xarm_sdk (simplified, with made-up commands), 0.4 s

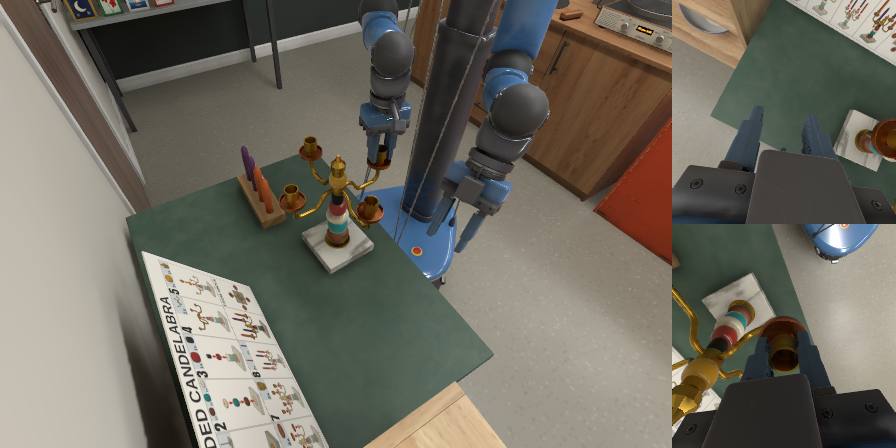R 435 148 1002, 0 0 -100, -91 41 0, 29. L 549 401 1033, 50 4 -87, 9 -100 1, 43. Base. Camera 950 536 1519, -45 -46 -77, -72 69 0
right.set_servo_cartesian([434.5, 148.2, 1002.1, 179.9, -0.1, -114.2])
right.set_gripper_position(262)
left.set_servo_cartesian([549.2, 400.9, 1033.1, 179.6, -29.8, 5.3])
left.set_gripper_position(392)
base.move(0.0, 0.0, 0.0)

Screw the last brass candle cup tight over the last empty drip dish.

right.set_servo_cartesian([434.4, 148.7, 1004.0, 180.0, -0.1, -69.0])
right.set_gripper_position(398)
left.set_servo_cartesian([549.0, 400.8, 1033.2, 179.7, -29.8, 5.3])
